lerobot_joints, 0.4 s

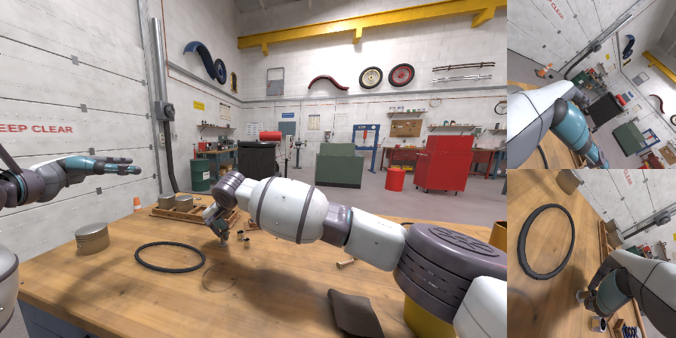R joints 123 3 -81 84 61 -65 10, 783 306 45, 32 -13 -94, 39 92 0, 3, tips 21 40 153, 24 74 155, 9 54 84. L joints 57 40 39 138 46 -86 97, 599 481 327, 85 -52 -9, -52 -85 1, 119, tips 21 13 152, 30 -130 154, 6 -130 154. Torso joints 305. Camera 260 26 410, 94 28 -19, 28 -96 0
{"right_j1.pos": 122.9, "right_j2.pos": 3.3, "right_j3.pos": -81.4, "right_j4.pos": 83.6, "right_j5.pos": 60.7, "right_j6.pos": -65.5, "right_j7.pos": 9.9, "right_grip.pos": 3, "right_thumb_x.pos": 21.1, "right_thumb_y.pos": 40.3, "right_thumb_z.pos": 152.7, "right_index_x.pos": 24.4, "right_index_y.pos": 74.1, "right_index_z.pos": 154.6, "right_middle_x.pos": 8.5, "right_middle_y.pos": 53.9, "right_middle_z.pos": 83.7, "left_j1.pos": 57.2, "left_j2.pos": 40.2, "left_j3.pos": 38.9, "left_j4.pos": 137.8, "left_j5.pos": 46.4, "left_j6.pos": -85.8, "left_j7.pos": 97.2, "left_grip.pos": 100, "left_thumb_x.pos": 21.3, "left_thumb_y.pos": 13.5, "left_thumb_z.pos": 151.9, "left_index_x.pos": 29.9, "left_index_y.pos": -129.6, "left_index_z.pos": 153.6, "left_middle_x.pos": 5.8, "left_middle_y.pos": -130.1, "left_middle_z.pos": 154.5, "t1.pos": 305.1}

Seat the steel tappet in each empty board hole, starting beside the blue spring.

{"right_j1.pos": 124.6, "right_j2.pos": 2.9, "right_j3.pos": -80.0, "right_j4.pos": 83.0, "right_j5.pos": 61.7, "right_j6.pos": -67.6, "right_j7.pos": 10.5, "right_grip.pos": 0, "right_thumb_x.pos": 22.7, "right_thumb_y.pos": 52.9, "right_thumb_z.pos": 149.0, "right_index_x.pos": 26.2, "right_index_y.pos": 61.4, "right_index_z.pos": 150.6, "right_middle_x.pos": 8.6, "right_middle_y.pos": 55.0, "right_middle_z.pos": 79.4, "left_j1.pos": 57.2, "left_j2.pos": 40.2, "left_j3.pos": 39.0, "left_j4.pos": 137.9, "left_j5.pos": 46.5, "left_j6.pos": -85.8, "left_j7.pos": 97.2, "left_grip.pos": 100, "left_thumb_x.pos": 21.3, "left_thumb_y.pos": 13.5, "left_thumb_z.pos": 151.9, "left_index_x.pos": 29.9, "left_index_y.pos": -129.5, "left_index_z.pos": 153.6, "left_middle_x.pos": 5.8, "left_middle_y.pos": -130.0, "left_middle_z.pos": 154.5, "t1.pos": 305.1}
